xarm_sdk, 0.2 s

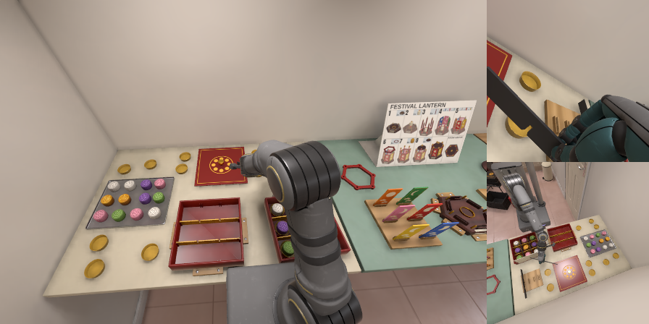R 527 37 111, 10 -8 -99, 83 -54 13, 0, tips 13 34 104, 17 43 106, 3 44 104. Base. Head -5 48. Camera 19 153 733, 67 -5 -74, -8 -100 0
arm.set_servo_cartesian([527.4, 37.5, 110.8, 172.6, 0.4, 57.1])
arm.set_gripper_position(0)
arm.move_thumb(13.1, 34.2, 104.1)
arm.move_index(17.1, 43.3, 105.7)
arm.move_middle(2.8, 44.4, 104.4)
base.move(0.0, 0.0, 0.0)
head.move(-4.6, 47.6)

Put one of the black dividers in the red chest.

arm.set_servo_cartesian([507.3, 63.1, 114.5, 172.5, 0.5, 69.1])
arm.set_gripper_position(5)
arm.move_thumb(18.3, 61.2, 90.0)
arm.move_index(16.0, 22.7, 94.8)
arm.move_middle(3.6, 37.0, 100.8)
base.move(0.1, -0.1, 0.0)
head.move(-4.7, 47.6)
